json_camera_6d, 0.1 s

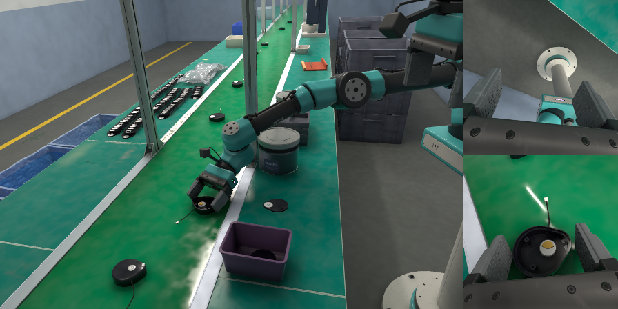R -79 129 964, -54 75 -39, -77 -26 58, 84. L 304 -99 495, 5 88 47, -12 -46 88, 94. Camera 591, -5 -88 -47
{"right": {"position": [-0.079, 0.129, 0.964], "rotation": [-0.329, -0.614, -0.717, -0.775, -0.258, 0.577], "gripper": 0.084}, "left": {"position": [0.304, -0.099, 0.495], "rotation": [-0.991, 0.105, -0.085, -0.125, -0.465, 0.877], "gripper": 0.094}}

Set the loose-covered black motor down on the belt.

{"right": {"position": [-0.078, 0.129, 0.964], "rotation": [-0.328, -0.613, -0.718, -0.775, -0.260, 0.576], "gripper": 0.089}, "left": {"position": [0.304, -0.099, 0.495], "rotation": [-0.991, 0.105, -0.085, -0.125, -0.465, 0.877], "gripper": 0.094}}
